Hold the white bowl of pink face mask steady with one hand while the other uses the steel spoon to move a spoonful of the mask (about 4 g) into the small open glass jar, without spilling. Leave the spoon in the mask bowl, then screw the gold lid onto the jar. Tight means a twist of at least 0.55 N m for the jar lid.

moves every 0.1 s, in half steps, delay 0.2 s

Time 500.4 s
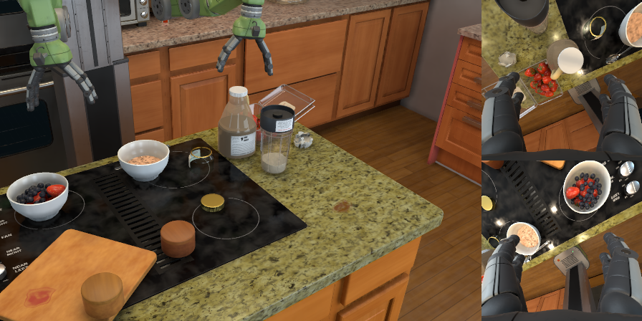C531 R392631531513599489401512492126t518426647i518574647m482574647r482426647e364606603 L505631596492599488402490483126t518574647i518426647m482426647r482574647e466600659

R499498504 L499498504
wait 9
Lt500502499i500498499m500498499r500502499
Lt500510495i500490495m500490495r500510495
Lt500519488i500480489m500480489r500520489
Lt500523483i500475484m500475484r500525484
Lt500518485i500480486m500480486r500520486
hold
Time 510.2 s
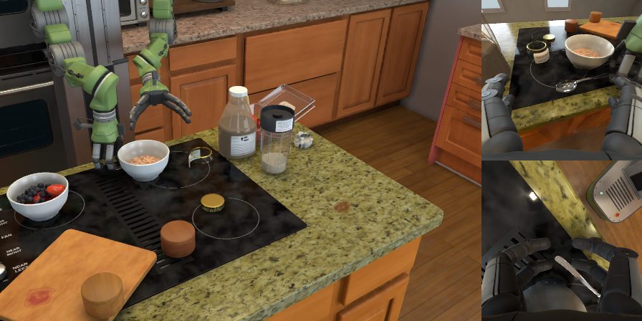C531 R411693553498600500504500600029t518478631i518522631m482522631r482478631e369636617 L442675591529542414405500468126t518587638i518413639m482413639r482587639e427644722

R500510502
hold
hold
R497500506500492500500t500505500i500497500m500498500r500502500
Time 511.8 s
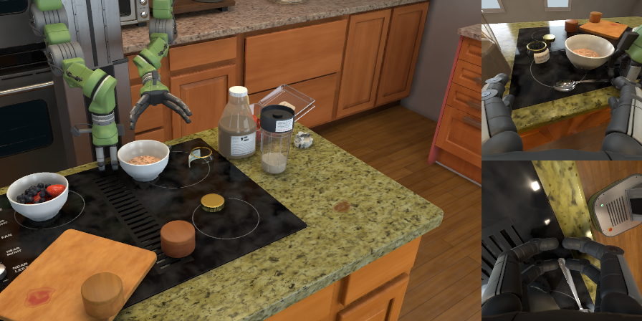C531 R409695556499600500477499597002t518490630i518507630m482513630r482487630e367637619 L442674591529542414405500468126t518587638i518413639m482413639r482587639e427644722

Rt500504500
Rt500504500
Rt500500499i500497498m500498499r500502499
Rt500502498i500493497m500494498r500506498
R500500502t500504497i500490495m500491496r500509497
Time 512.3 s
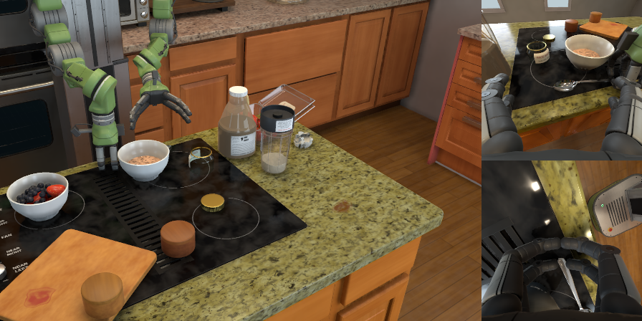C531 R409695555499600500477499597000t518493631i518506631m482513630r482486630e367637619 L442674591529542414405500468126t518587638i518413639m482413639r482587639e427644722

R498498500500496502500i500492496m500493497r500507497
R496498497500492502500t500503498i500495497m500495498r500505498
R494498497500488502500r500504498
R496498497498490500500
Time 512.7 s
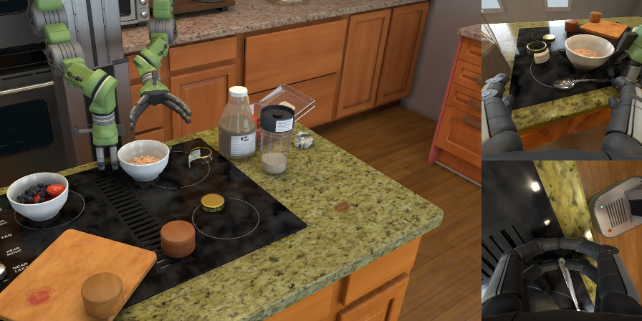C531 R408695555498600500474499597000t518493630i518504630m482512630r482488630e367637619 L442674591529542414405500468126t518587638i518413639m482413639r482587639e427644722

R498498500
R498498502500500500500
hold
R500498502
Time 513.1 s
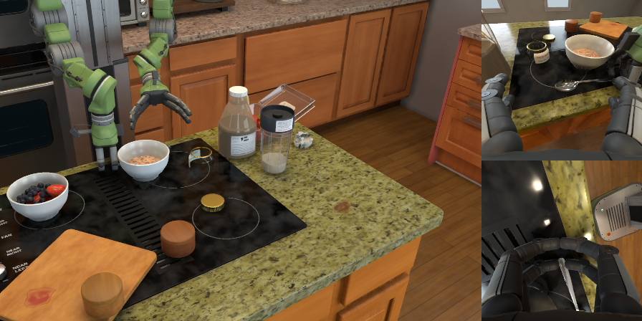C531 R408695555498600500470500595000t518492630i518504630m482512630r482488630e367636619 L442674591529542414405500468126t518587638i518413639m482413639r482587639e427644722

R498498500t500502499i500497498m500498499r500502499
R494498497500496500500t500501499
R487498491500492500500i500498498
R481498484500486500500
R476498479498482500500
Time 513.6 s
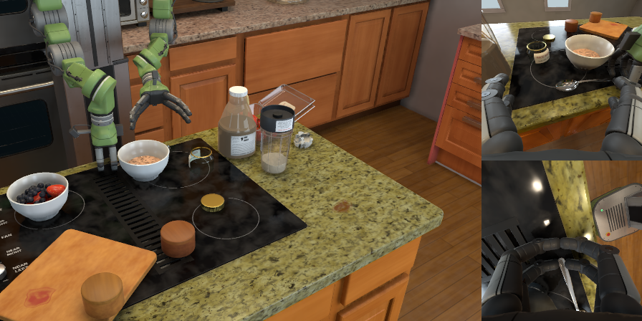C531 R407695554498600500468499595000t518492630i518504630m482512630r482488630e367636618 L442674591529542414405500468126t518587638i518413639m482413639r482587639e427644722

R474500477498480500500
R474500477500480500500t500501499
R474498477500482500500
R476496477498482500500i500498499
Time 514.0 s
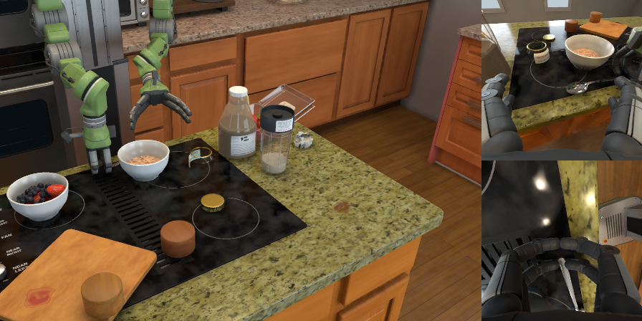C531 R402695549498600499456500590000t518492630i518505630m482512630r482488630e366635616 L442674591529542414405500468126t518587638i518413639m482413639r482587639e427644722

R479498482498486500500t500497500i500503500m500501500r500499500
R486498489500492502500t500492501i500511501m500505500r500496500
R493498497500496502500t500489501i500514500m500507500r500494500
Rt500492500
